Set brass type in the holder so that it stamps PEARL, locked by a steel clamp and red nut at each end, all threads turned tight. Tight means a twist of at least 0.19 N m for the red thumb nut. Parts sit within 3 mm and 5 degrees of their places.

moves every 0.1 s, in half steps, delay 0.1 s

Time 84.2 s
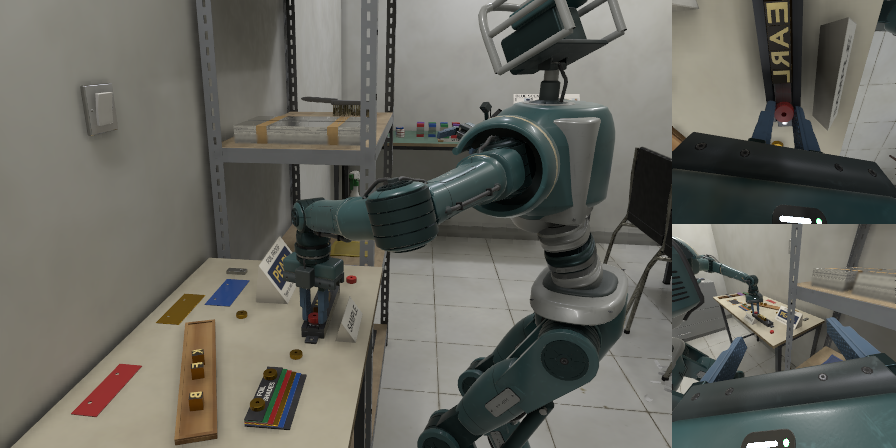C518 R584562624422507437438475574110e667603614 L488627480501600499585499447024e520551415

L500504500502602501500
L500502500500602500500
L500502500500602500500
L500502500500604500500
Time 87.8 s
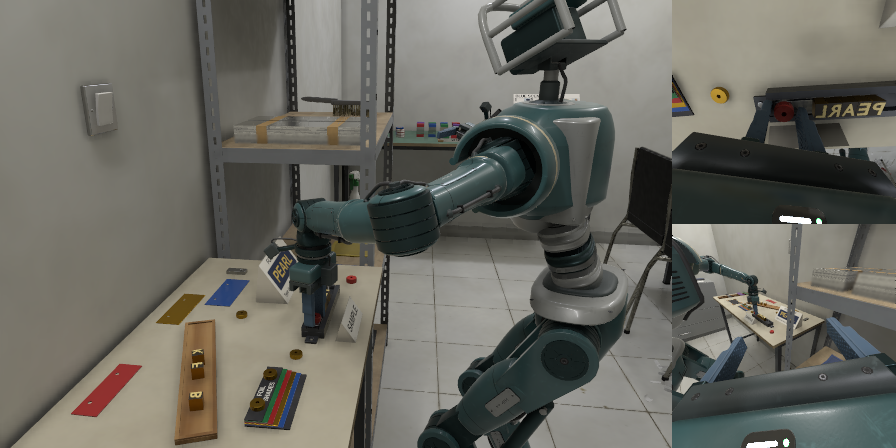C518 R584562624422507437438475574110e667603614 L488627480501600500535500594033e521553415

L500500500500392500500
L500500500500390500500
L500500500498390499500
Re500500500 L500500500500392497500e498494503
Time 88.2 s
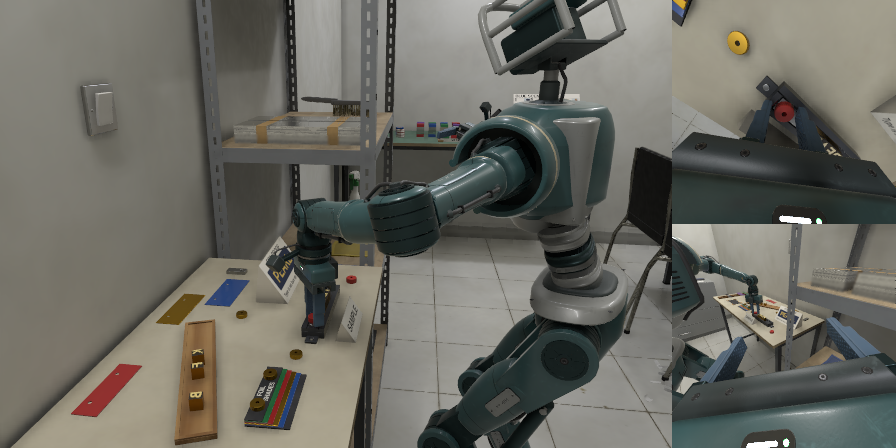C518 R584562624422507437438475574110e667603614 L488627480500600499454501589033e521553415

L500500500500416500500
L497498500500460500500
L501500498500490500500
L500500500
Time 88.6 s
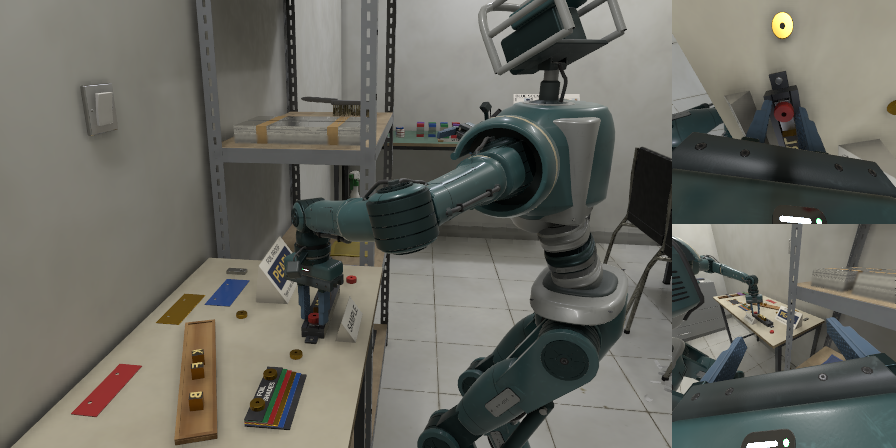C518 R584562624422507437438475574110e667603614 L487627480501600499418501557033e521552415

hold
L500500500500500500479
hold
hold
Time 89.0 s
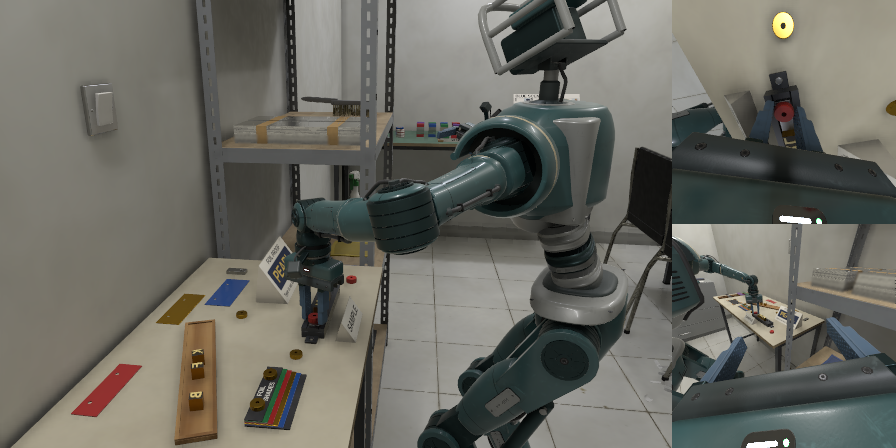C518 R584562624422507437438475574110e667603614 L488627480501600500418501557026e521552415

hold
L500500500500526500500
L500500500500570500500
L500500500500598500500
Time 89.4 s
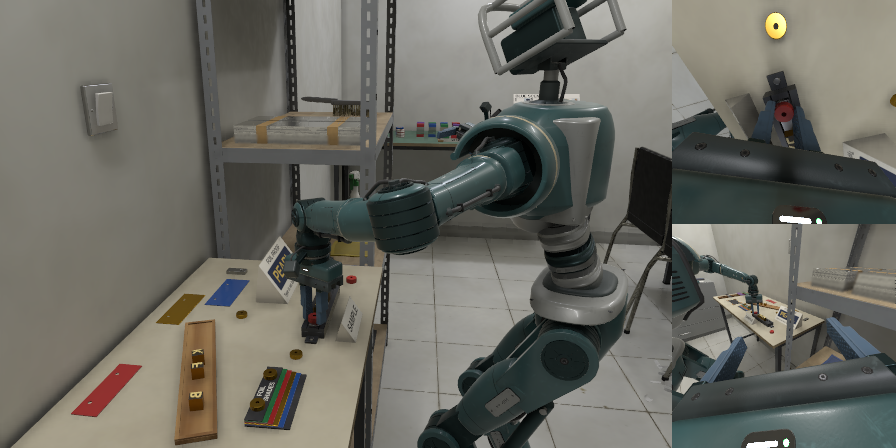C518 R584562624422507437438475574110e667603614 L488627480501600499427501569025e521552415

L500500500500608500500
L500500500500608500500
L500500500500610500500
L500500500500610500500
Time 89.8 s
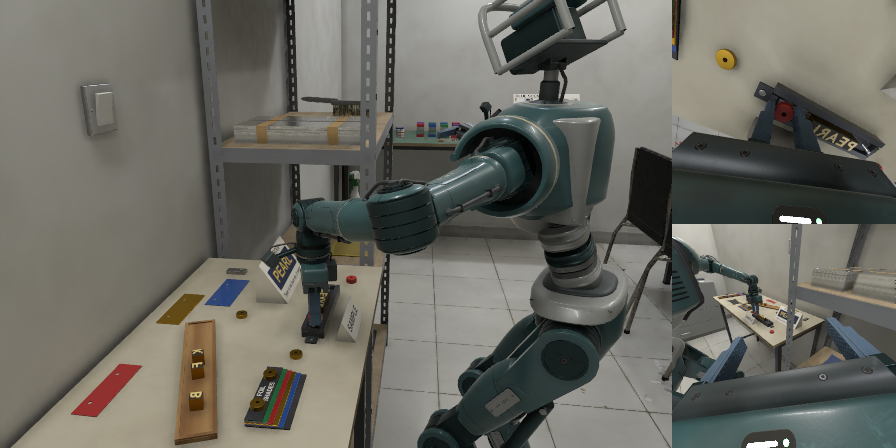C518 R584562624422507437438475574110e667603614 L488627480501600499500501600025e521552415

L500500500500610500500
L500500500500610500500
L500500500500610500500
L500500500500610500500
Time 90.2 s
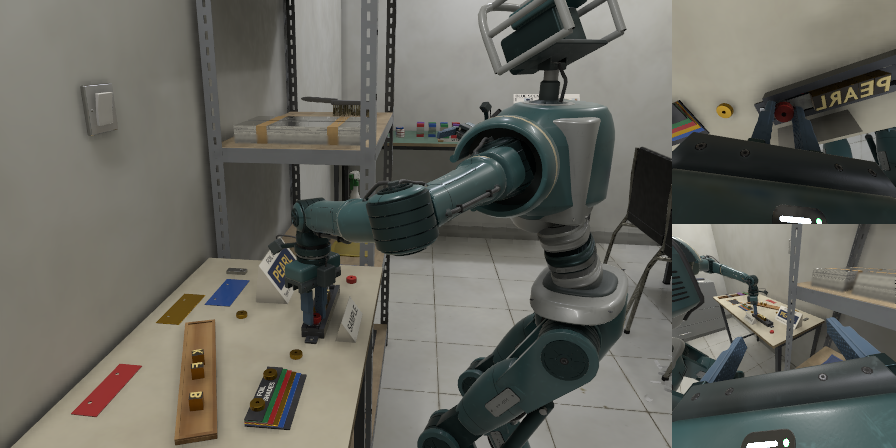C518 R584562624422507437438475574110e667603614 L488627480501600499575500566025e521552415

L500500500500610500500
L500500500502608501500
L500500500502610501500
L500500500500610500500
